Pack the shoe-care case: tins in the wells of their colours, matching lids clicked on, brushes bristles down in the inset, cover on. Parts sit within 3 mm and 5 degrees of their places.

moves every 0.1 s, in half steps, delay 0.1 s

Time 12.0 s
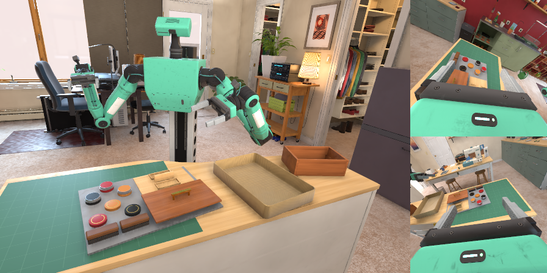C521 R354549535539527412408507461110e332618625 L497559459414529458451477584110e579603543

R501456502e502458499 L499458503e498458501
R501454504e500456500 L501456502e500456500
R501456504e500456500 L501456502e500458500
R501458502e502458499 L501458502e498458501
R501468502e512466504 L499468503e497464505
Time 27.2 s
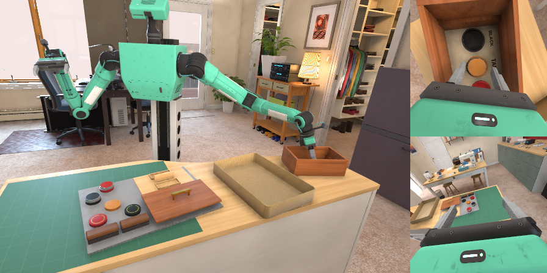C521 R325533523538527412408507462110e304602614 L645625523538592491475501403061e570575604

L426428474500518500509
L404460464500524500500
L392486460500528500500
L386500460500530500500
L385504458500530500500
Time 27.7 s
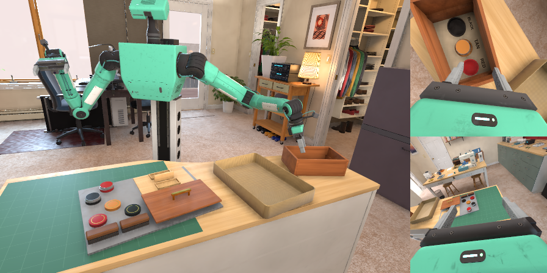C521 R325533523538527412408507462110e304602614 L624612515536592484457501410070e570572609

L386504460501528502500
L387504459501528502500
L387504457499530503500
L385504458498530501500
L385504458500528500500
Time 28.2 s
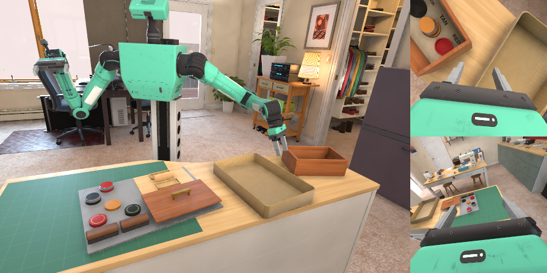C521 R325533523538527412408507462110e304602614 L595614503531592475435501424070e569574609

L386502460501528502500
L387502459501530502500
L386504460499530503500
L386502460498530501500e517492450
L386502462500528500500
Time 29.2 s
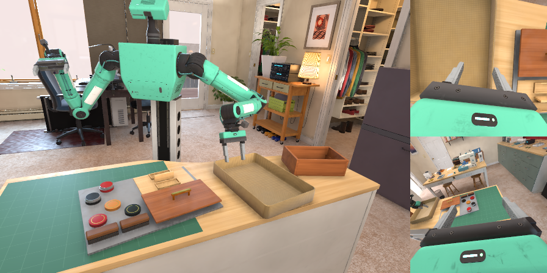C521 R324533523538527412408508462110e304602614 L536616482514592464406501466070e575572583

L386502460500530500500
L386502460499530503500
L384502461499530503500
L384502461501530502500
L386502460501528502500
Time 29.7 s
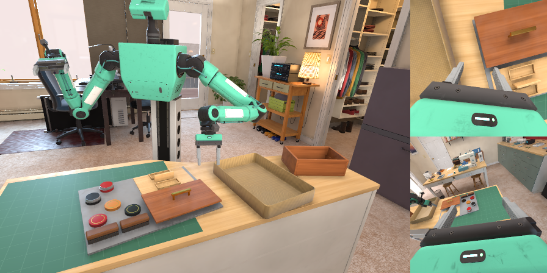C521 R324533523538527412408507462110e304602614 L507617471505592462400502491070e570578560

L386502460499526503500
L386504462498524501500
L387506464498522501500
L387508464500522500500
L386508462500520500500
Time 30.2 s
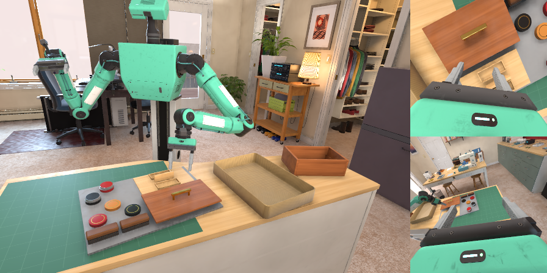C521 R324534523538527412408508462110e304602614 L477619461496592462401501513070e551592540

L389508463501518502500
L389510463499518503500e406526447
L391510464498518501500
L389510465498516501500
L389508463500516500500
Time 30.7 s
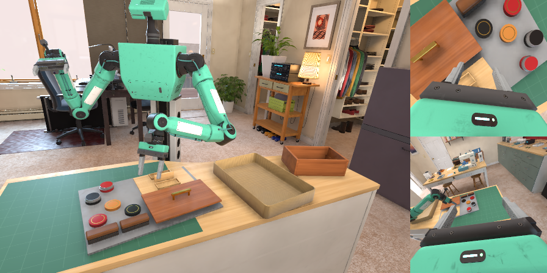C521 R324534523538527412408508462110e304602614 L448623450490592463404501529070e527599524

L389510463501518502500e417488445
L391510464499518503500e426474442
L391510464498518501500
L391510464500516500500
L396510467501516502500
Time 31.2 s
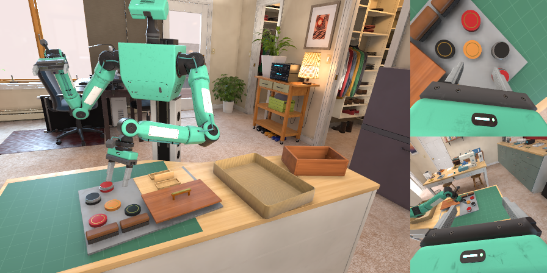C521 R324534523538527412408508462110e304602614 L419626440485593466410501544070e506595510

L408508471499514503500e432466459
L434506480498510501500e455466466
L461502485498506501500
L485500494501504502500
hold
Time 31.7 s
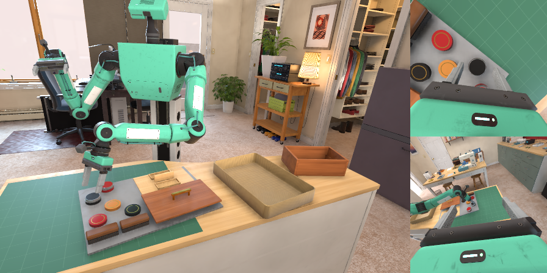C521 R324534523538527412408508462110e304602614 L401628434481593467414501552070e489588501

L503498501
hold
hold
hold
L505498503
L507498502
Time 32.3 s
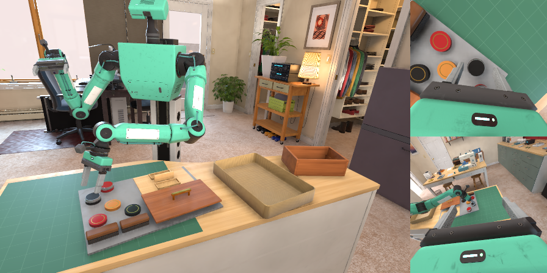C521 R324534523538527412408508462110e304602614 L401628434481593467415501552070e489588501

hold
hold
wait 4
L502512499
L501526497
L501538497
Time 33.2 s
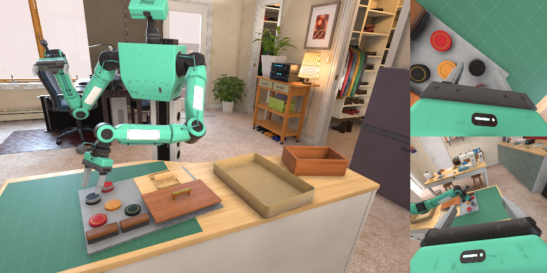C521 R324534523538527412408508462110e304602614 L401630434481593467415501552070e489589501

L502540499
L503534501
L503520501
L503508501
hold
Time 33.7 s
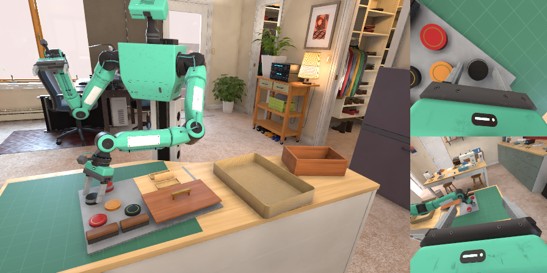C521 R324534523538527412408508462110e304602614 L401638433481593467415501552070e488591503

hold
L503498501501498502472
hold
hold
hold
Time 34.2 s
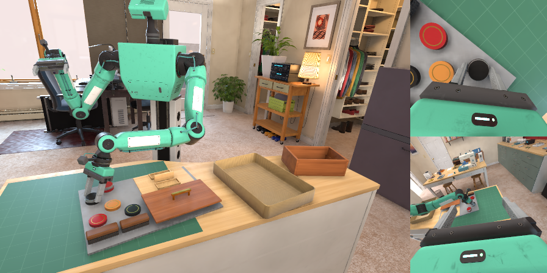C521 R324534523538527412408508462110e304602614 L401639433480593468414500552053e489591503

hold
hold
L505480503
L512462504500498500500
L542448513498490501500
L573448524500484500500
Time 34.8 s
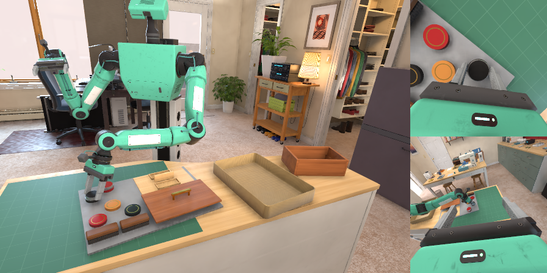C521 R324534523538527412408508462110e304602614 L402635433480592467414500551053e490590503

L601462532500478500500
L611476535500476500500e584516531
L614486538500474500500
L614484538502474499500
L613486536502474499500
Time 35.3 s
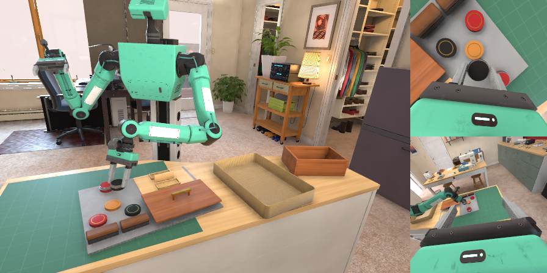C521 R324534523538527412408508462110e304602614 L426626441487592463406500534053e510593509

L613486536500474500500
L615486536500474500500
L613486536500474500500
L614486538502474499500
L614486538502474499500
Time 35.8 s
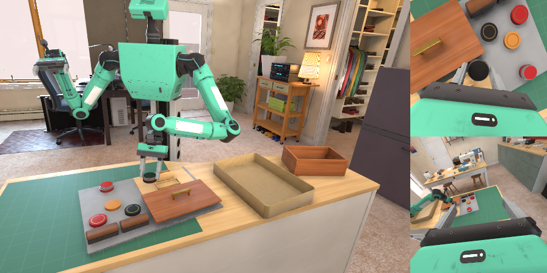C521 R324534523538527412408508462110e304602614 L452623450494592462401500514053e533592520

L611484537500476500500
L613486536499474498500
L614486538502474499500
L612486539502474499500
L612484539500474500500
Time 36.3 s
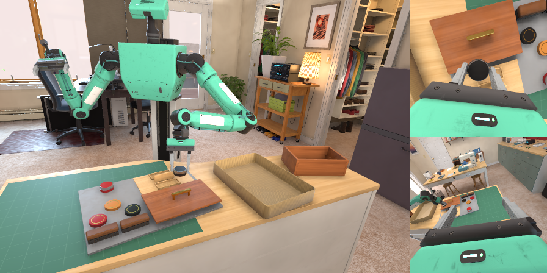C521 R324534523538527412408508462110e304602614 L484619461504592462401500489053e555584535

L612486539500474500500
L612486539500474500500
L612486539501476497500e569408557
L602486536501478497500
L594488534500478500500
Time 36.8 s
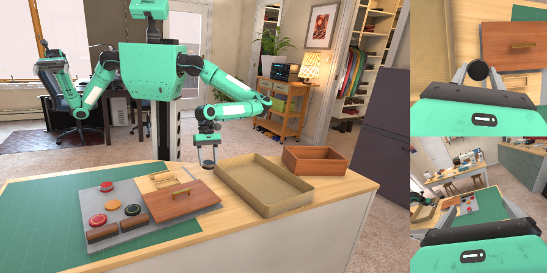C521 R324533523538527412408508462110e304602614 L513615471513592464406500467053e576564551

L582488530500480500500e542352513
L563490523500486500500e527322479
Re499500498 L548492518502490499500e501310453
L544494519502490499500e487330456
L553488520500488500500
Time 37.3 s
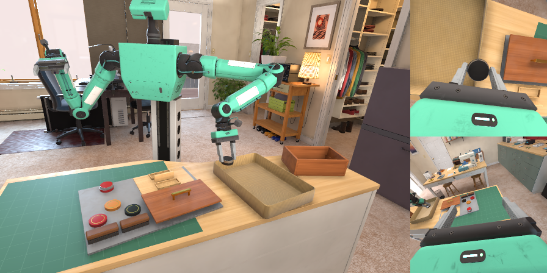C521 R325533523538527412408507462110e304602614 L531613477518592466412500453053e585523551

L569490530500484500500
L592486535500478500500
L610484539502474499500
L613484541502474499500e475412519
L613488541502476499500e477430518
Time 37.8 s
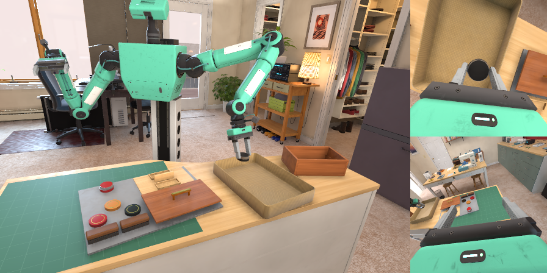C521 R324533523538527412408507462110e304602614 L552610484523592469421500439053e578491549

L611490541500478500500e481448519
L611494541499478498500e484460514
L610496539499480498500e486470509
L608502540502482499500e491480503
L608502540502484499500e491484499
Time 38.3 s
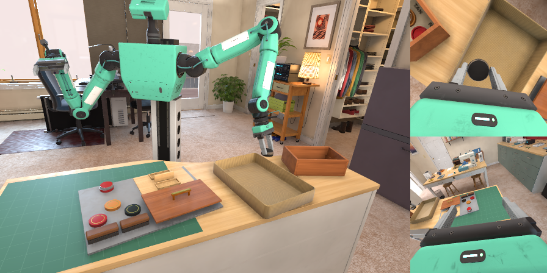C521 R325533523538527412408508462110e304602614 L581608494529592475434500424053e573477554

L611506541499484498500e492492490
L610506539499484498500e494498481
L611506541500484500500e491502467
L609506542502484499500e482506441
L602504540501484497500
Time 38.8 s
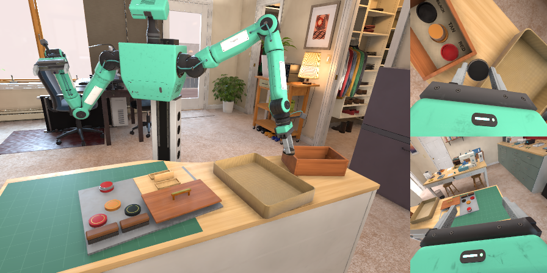C521 R325533523538527412408507462110e304602614 L609610505532592479446500416053e571475550

L591502533499486498500e465522400
L589502532500488500500e471538406
L597504537500488500500e486556427
L607504543500486500500e504564456
L609506544499484498500e518570479
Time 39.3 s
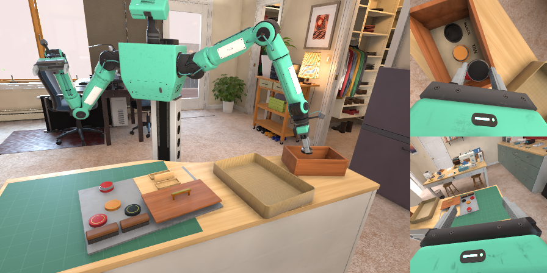C521 R324534522538527412408508462110e304602614 L634611513535592484456500410053e565483528

L607504543499484498500e524574490
L600504541499484498500e528572503
L582502532501488497500e530554520
L547500520e521528520
L513498508499498498500e510508511
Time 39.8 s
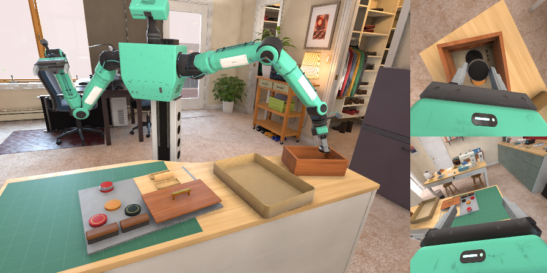C521 R325533523538527412408507462110e304602614 L660613523537592488468501405053e571501526

hold
hold
L498496501
hold
hold
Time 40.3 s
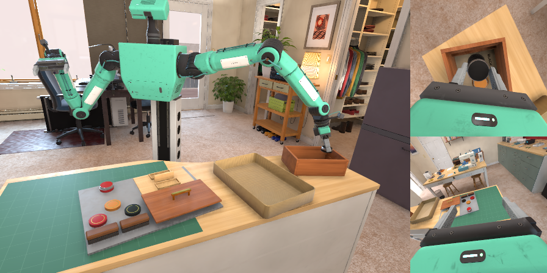C521 R325533523538527412408508462110e304602614 L662613523537592489469501405053e572502528

L496496501
hold
hold
hold
L511498507500498500500
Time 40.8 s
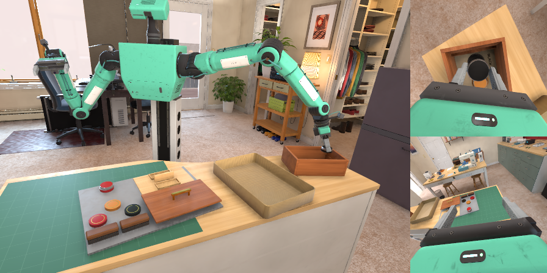C521 R325533523538527412408507462110e304602614 L662613523537592489469501405053e572501528

L520498510
L518498509500498500500
hold
hold
hold
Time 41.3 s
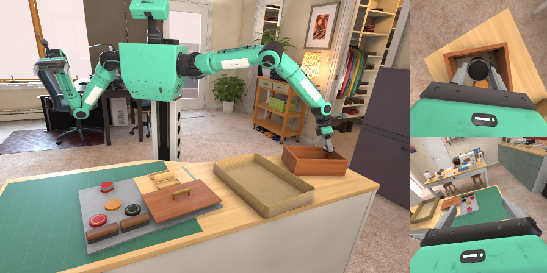C521 R325533523538527412408507462110e304602614 L665614524537592489470501404053e573504528

hold
L502510499494500502500
L503528495489500506500
L501560497e532538544
L499582498496502501500e530552545
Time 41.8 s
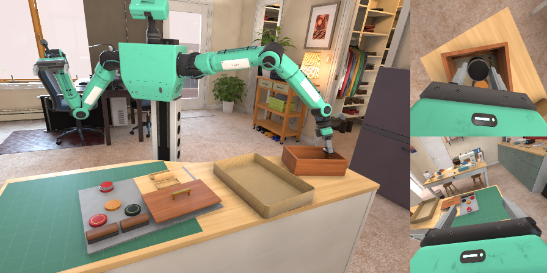C521 R325534523538527412408508462110e304602614 L665616524536592486471497404053e575506531

L498578501e525554538
L498556501
L498534501
L499522503
L499512503
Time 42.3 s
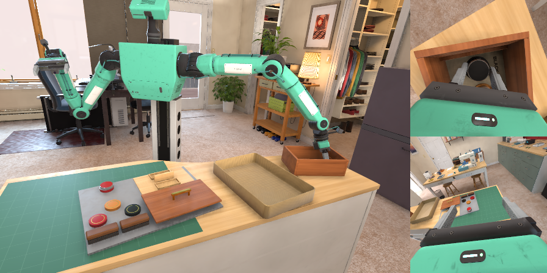C521 R325533523538527412408507462110e305602614 L666634523535592484470495405053e580518539

L498506501500500500510
L499506503498498501508
hold
hold
hold
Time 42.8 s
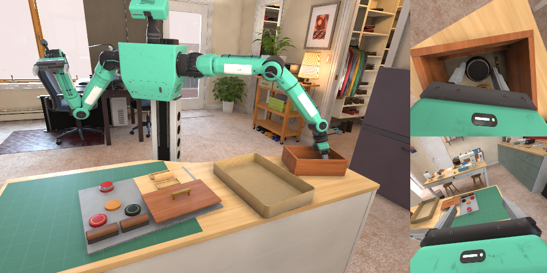C521 R324534523538527412408508462110e305602614 L665635523536592485470496405060e581519540

hold
L499488503
L496466501501502502500
L485430494500504500500
L470408491500506500509
L440412484500514500500e470396478
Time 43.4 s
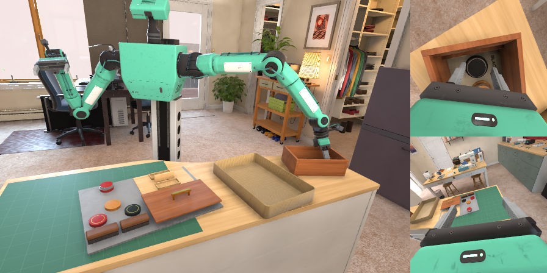C521 R325533523538527412408507462110e305602614 L664626523535592484469496405064e579513536

L413438480500520500500
L397466475500524500500
L389484471502526499500
L385494471502528499500
L384494469500528500500
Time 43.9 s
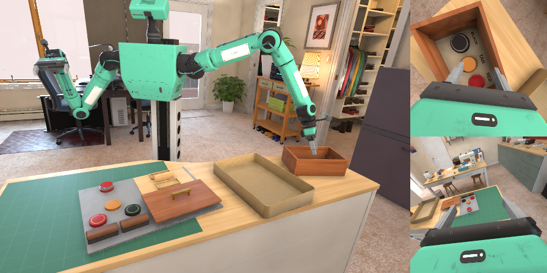C521 R325533523538527412408507462110e304602614 L640615516532592479451497413070e572489536

L384492469501528502500
L384492469501528502500
L382494469502528499500e512482568
L383494471500526500500e512494555
L384492469500526500500e508498537
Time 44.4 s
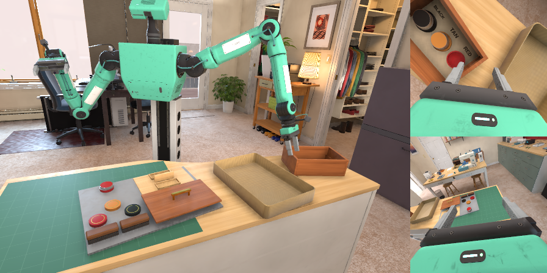C521 R325533523538527412408507462110e304602614 L611614508527592473431498427070e575479554

L384492469501528502500
L385494471501528502500
L386494473500526500500
L386494473502526499500e504512494
L385494471502528499500e503512482
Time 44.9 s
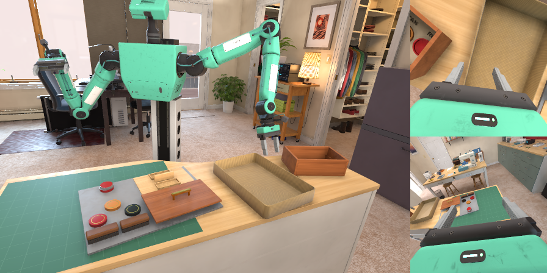C521 R325533523538527412408508462110e304602614 L581613500520593468416499445070e577480561

L387494472500528500500e503516478
L386494473501526502500
L388494474501526502500
L387492472500526500500
L386492473500528500500e513552475
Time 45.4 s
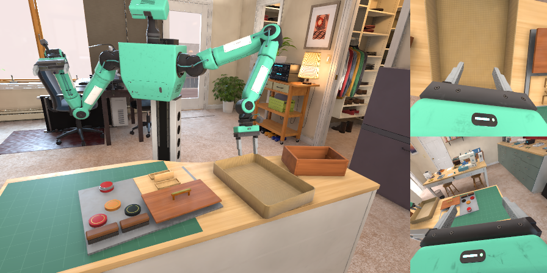C521 R324533523538527412408508462110e305602614 L552612492512593466406500467070e578485556

L386494473500528500500e514566472
L386496473500528500500e519590475
L387494472500526500500
L399494475500524500500
L415494480501520502500
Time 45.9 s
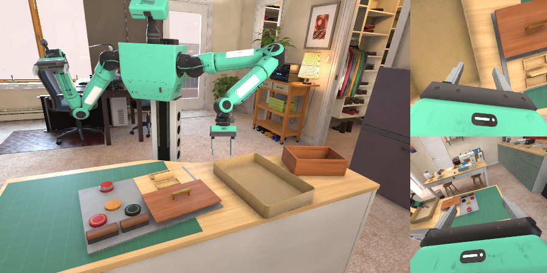C521 R324534523538527412408508462110e304602614 L523611484504594465400501491070e583506550

L418494481501518502500e498694513
L409498480500520500500e471704495
L397500475500522500500e445692468
L389504471500522500500
L387508472500520500500
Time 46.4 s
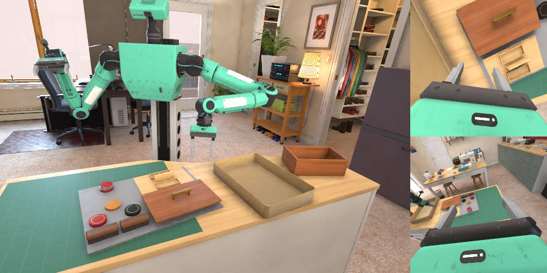C521 R325533523538527412408507462110e304602614 L499611478497594466400500509070e579554549

L386512473500520500500
L388516474500518500500
L389520476500516500500
L388520474500516500500
L388520474500516500500
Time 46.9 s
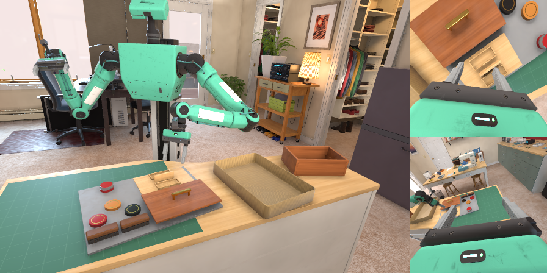C521 R324534523538527412408508462110e304602614 L470615470492594468403500525070e556582532

L391520475500516500500
L391520475500516500500
L393520475500516500500
L391520475498516501500
L391520475499516503500
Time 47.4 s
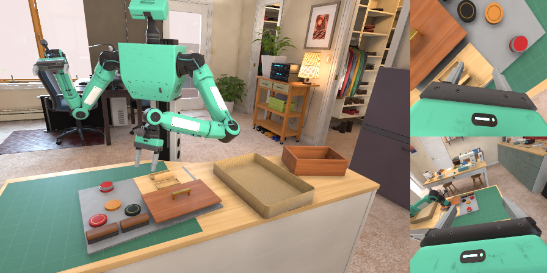C521 R324534523538527412408508462110e304602614 L441621463488595470408501539070e530592518

L393518475501516502500
L394518474500516500500
L399518476500514500500
L411516481500512500500
L448508488501508502500
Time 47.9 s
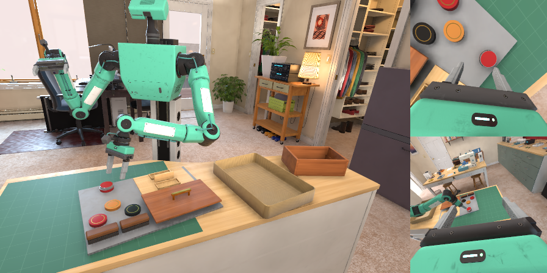C521 R324534523538527412408508462110e304602614 L413627456484595473414501551070e506594509

L484502497499504503500
L504498501
hold
hold
hold
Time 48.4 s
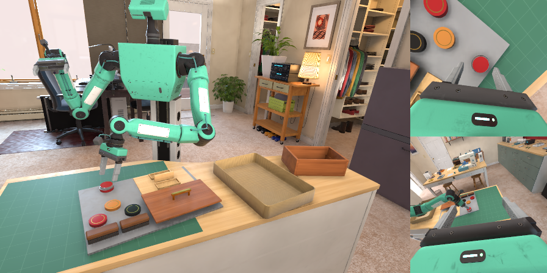C521 R324534523538527412408508462110e304602614 L409628454483595473416500554070e501594507

L503500501
L504500501
hold
hold
hold
L489500499500502500500
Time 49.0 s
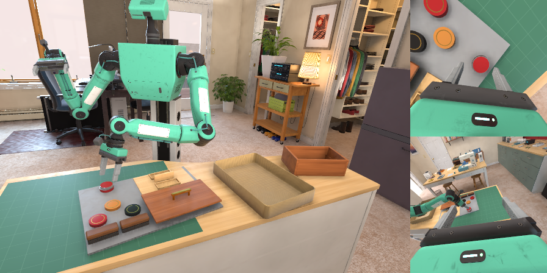C521 R324534523538527412408508462110e304602614 L409628454483595473416500554070e501594507

L480502496
L482502497500502500500
hold
hold
hold
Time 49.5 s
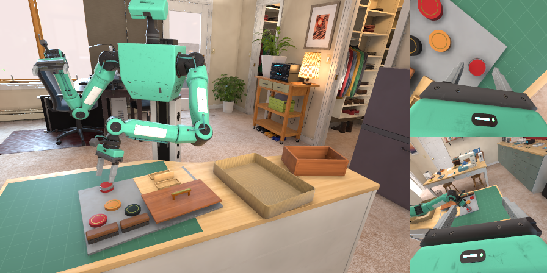C521 R324534523538527412408508462110e304602614 L406629454483595473416500555070e498593506

hold
L502510499
L502524499
L503536501e496514514
L503538501
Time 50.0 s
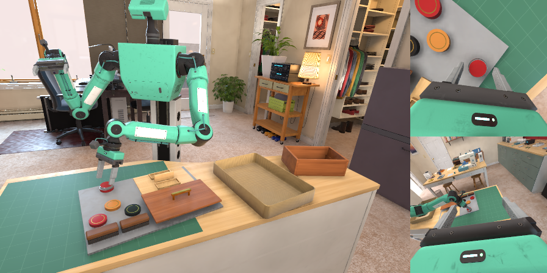C521 R324534523538527412408508462110e304602614 L406632453483595473416500555070e498594507

L503532501
L501520502
L501510502
hold
hold
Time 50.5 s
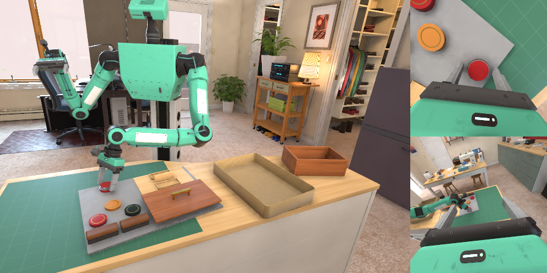C521 R324534523538527412408508462110e304602614 L406639453483595473416500555070e498596509

L503498501500500500472
hold
hold
hold
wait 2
L508480504500498500500
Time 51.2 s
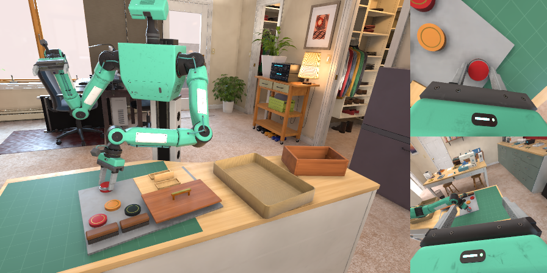C521 R324534523538527412408508462110e304602614 L406639454483595473416500555053e498596509

L519464506500494500500
L553458514498484501500
L588466524500472500500
L609472529500466500500
L614474532500464500500
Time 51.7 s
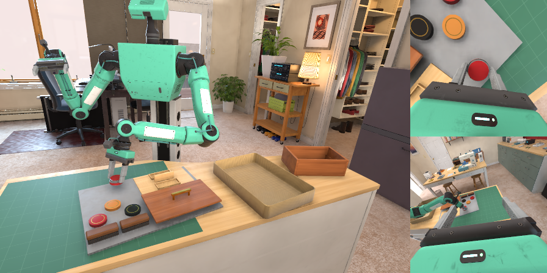C521 R324534523538527412408508462110e304602614 L416632456486595471411501545053e506596511

L616476531500464500500e592486524
L614478532502462499500e592478522
L616478533502462499500
L614478534500462500500e590472531
L616476533500462500500e595456527
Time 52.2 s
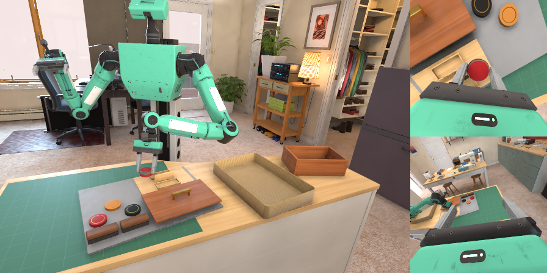C521 R324534523538527412408508462110e304602614 L447625465497595468401500511053e529594519

L614476532500464500500e591456533
L614478534502464499500
L614478534502464499500
L612476532500462500500
L614476534499462498500
